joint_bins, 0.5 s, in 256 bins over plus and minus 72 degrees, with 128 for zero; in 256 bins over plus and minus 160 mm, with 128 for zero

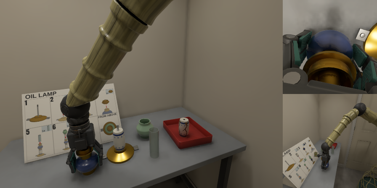R joints 117 -11 27 78 -28 -43 -131, 808 130 37, 1 1 -100, -10 -100 -1, 80. Torso joints 560. Base. Camera 352 82 422, 88 -36 -30, -39 -92 -5

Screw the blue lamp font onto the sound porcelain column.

134 130 129 131 130 125 123 170 128 128 128 128
